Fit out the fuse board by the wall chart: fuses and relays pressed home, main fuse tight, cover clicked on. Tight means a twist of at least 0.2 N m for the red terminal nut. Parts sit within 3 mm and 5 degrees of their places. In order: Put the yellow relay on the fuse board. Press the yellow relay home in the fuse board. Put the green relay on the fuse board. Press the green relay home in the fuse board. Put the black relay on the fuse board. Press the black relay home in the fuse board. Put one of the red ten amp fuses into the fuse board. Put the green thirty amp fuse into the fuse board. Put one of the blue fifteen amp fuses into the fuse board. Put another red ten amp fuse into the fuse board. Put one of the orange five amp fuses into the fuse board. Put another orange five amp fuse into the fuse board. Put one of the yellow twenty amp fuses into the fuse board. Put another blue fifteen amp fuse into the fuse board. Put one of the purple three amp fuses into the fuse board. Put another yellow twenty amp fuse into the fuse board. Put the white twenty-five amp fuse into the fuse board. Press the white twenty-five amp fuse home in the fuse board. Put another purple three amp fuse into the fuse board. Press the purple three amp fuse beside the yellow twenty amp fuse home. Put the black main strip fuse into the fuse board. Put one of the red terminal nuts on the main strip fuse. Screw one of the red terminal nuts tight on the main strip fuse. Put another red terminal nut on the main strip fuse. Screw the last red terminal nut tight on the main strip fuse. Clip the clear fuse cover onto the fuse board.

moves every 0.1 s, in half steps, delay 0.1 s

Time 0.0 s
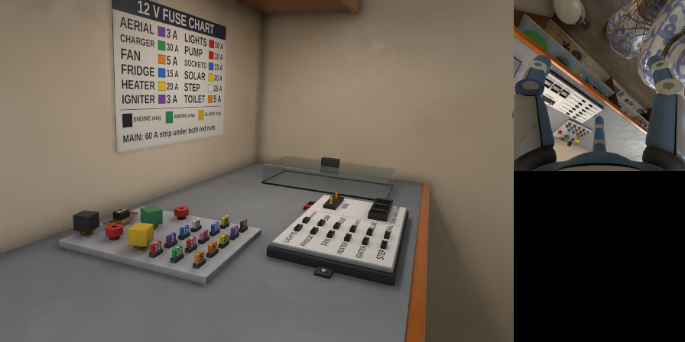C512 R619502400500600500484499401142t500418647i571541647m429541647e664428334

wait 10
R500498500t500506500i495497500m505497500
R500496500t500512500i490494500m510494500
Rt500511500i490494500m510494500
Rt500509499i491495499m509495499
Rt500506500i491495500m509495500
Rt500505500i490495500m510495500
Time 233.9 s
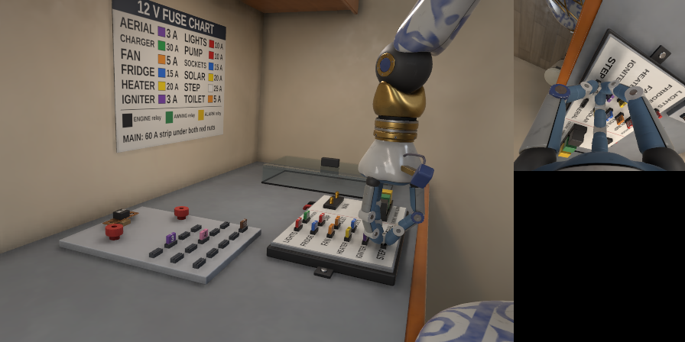C512 R552551387500600500409500541000t500490644i505505644m495505643e579429339

hold
R500494500
R500492500t500525483i472482472m528482474
hold
Rt500528480i469480467m531481468
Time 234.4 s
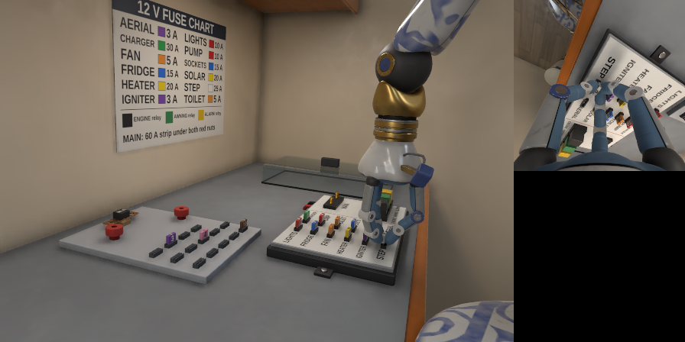C512 R552551387500600500409500541000t500490644i505505644m495505643e579429339

R500492500t500531476i466478461m533479462
Rt500532475i465478459m535478460
hold
Ri465478459
hold
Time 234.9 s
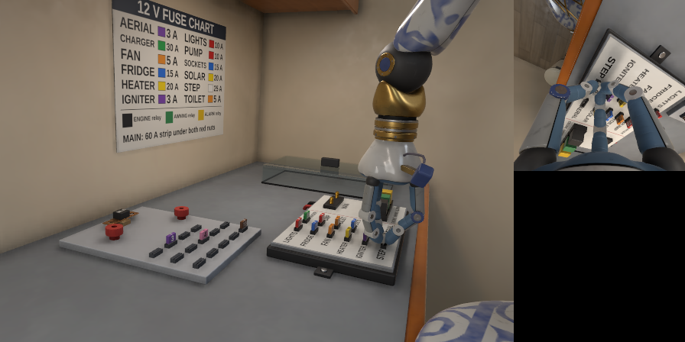C512 R552551387500600500409500541000t500490644i504505644m495504643e579429339

hold
hold
hold
hold
hold
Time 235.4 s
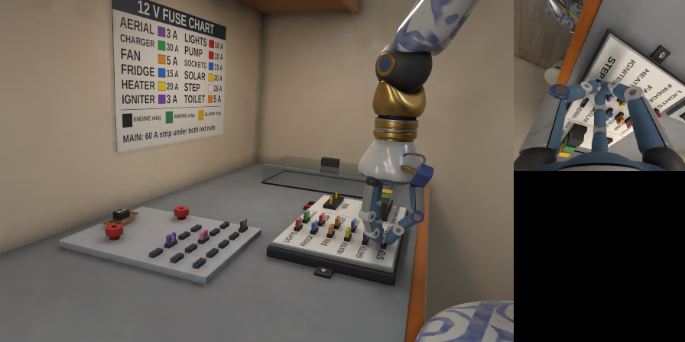C512 R552551387500600500409500541000t500490644i504505644m495504643e579429339

hold
hold
hold
hold
hold
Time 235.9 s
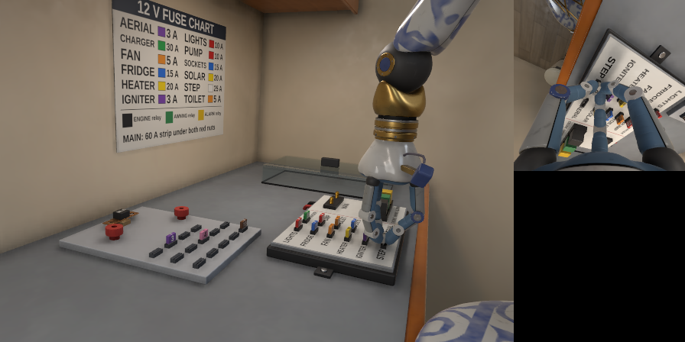C512 R552551387500600500409500541000t500490644i504505644m495504643e579429339

hold
hold
hold
hold
hold
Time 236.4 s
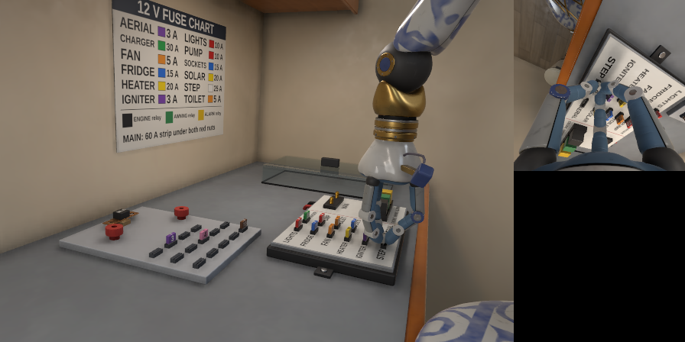C512 R552551387500600500409500541000t500490644i504505644m495504643e579429339

hold
hold
hold
hold
hold
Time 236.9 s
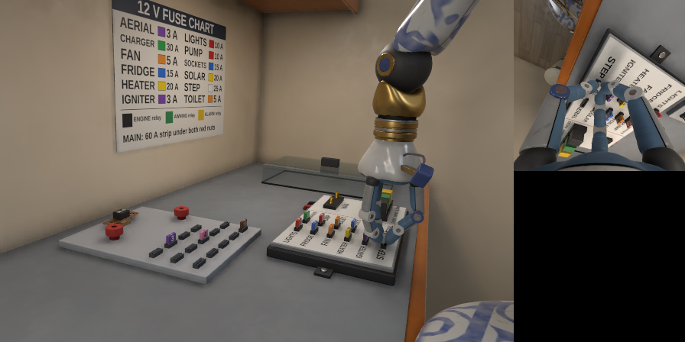C512 R552551387500600500409500541000t500490644i504505644m495504643e579429339

hold
hold
hold
hold
hold
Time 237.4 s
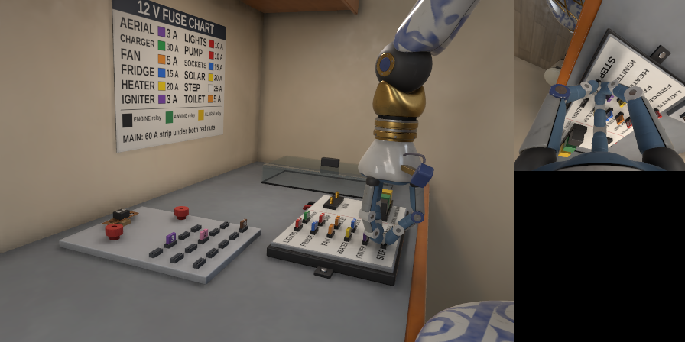C512 R552551387500600500409500541000t500490644i504505644m495504643e579429339

hold
hold
hold
hold
hold
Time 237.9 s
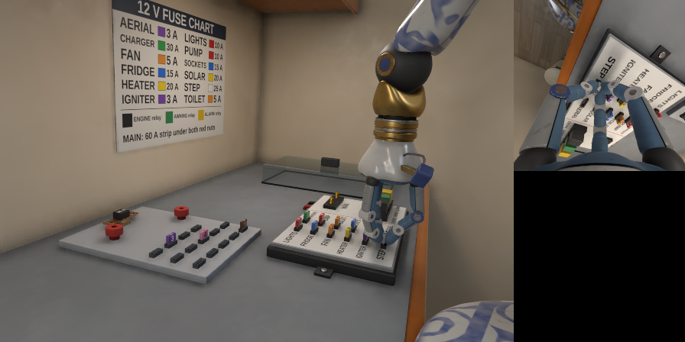C512 R552551387500600500409500541000t500490644i504505644m495504643e579429339

hold
hold
hold
hold
hold
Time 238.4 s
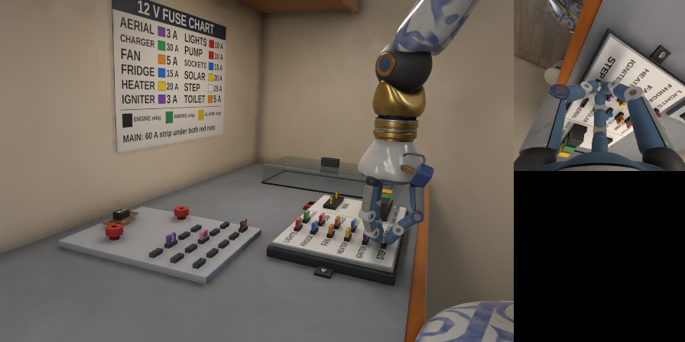C512 R552551387500600500409500541000t500490644i504505644m495504643e579429339

hold
hold
hold
hold
hold
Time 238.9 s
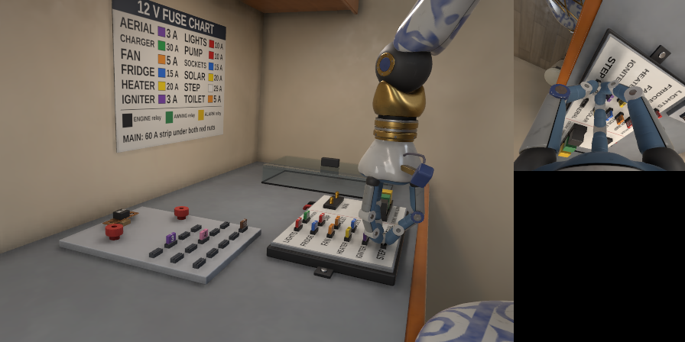C512 R552551387500600500409500541000t500490644i504505644m495504643e579429339

hold
hold
hold
hold
hold
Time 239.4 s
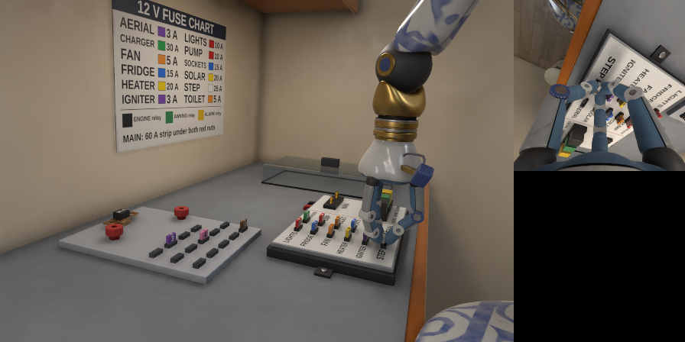C512 R552551387500600500409500541000t500490644i504505644m495504643e579429339

hold
hold
hold
hold
hold
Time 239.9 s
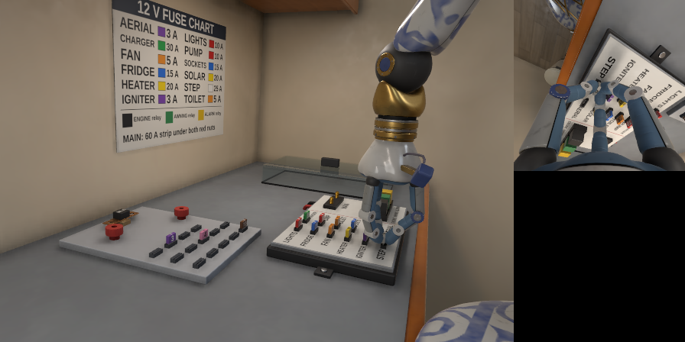C512 R552551387500600500409500541000t500490644i504505644m495504643e579429339

hold
hold
hold
hold
hold
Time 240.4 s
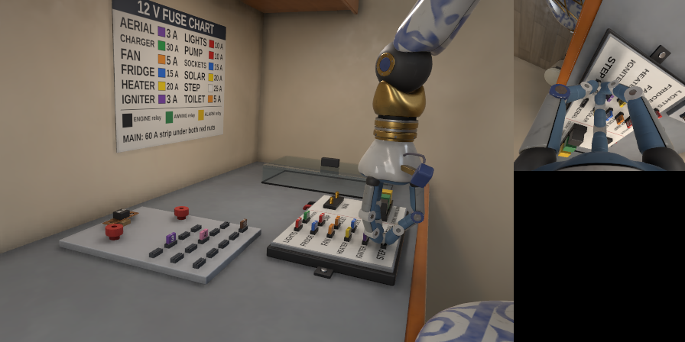C512 R552551387500600500409500541000t500490644i504505644m495504643e579429339

hold
hold
hold
hold
hold
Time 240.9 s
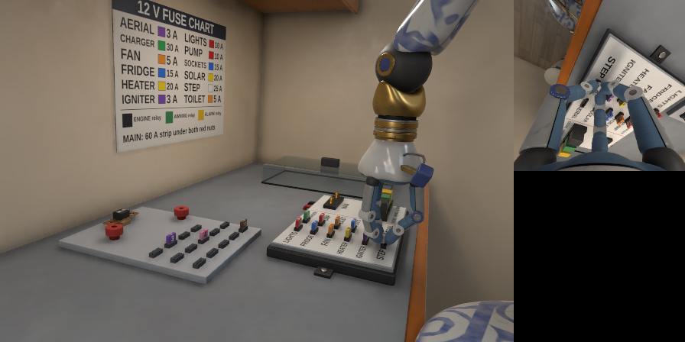C512 R552551387500600500409500541000t500490644i504505644m495504643e579429339

hold
hold
hold
hold
hold
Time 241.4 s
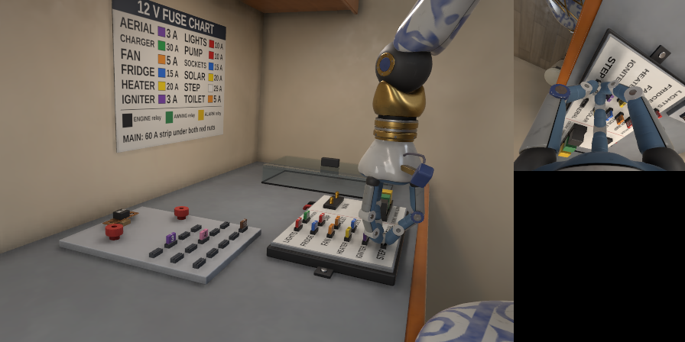C512 R552551387500600500409500541000t500490644i504505644m495504643e579429339

hold
hold
hold
hold
hold
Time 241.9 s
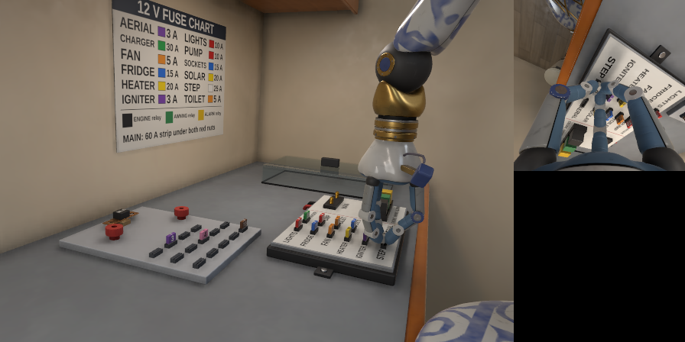C512 R552551387500600500409500541000t500490644i504505644m495504643e579429339

hold
hold
hold
hold
hold
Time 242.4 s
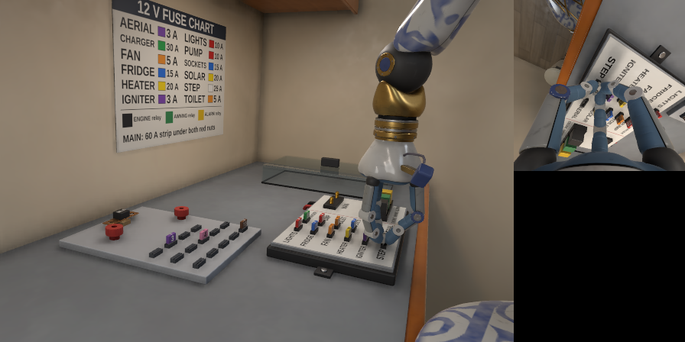C512 R552551387500600500409500541000t500490644i504505644m495504643e579429339

hold
hold
R500490500
R500488500
hold
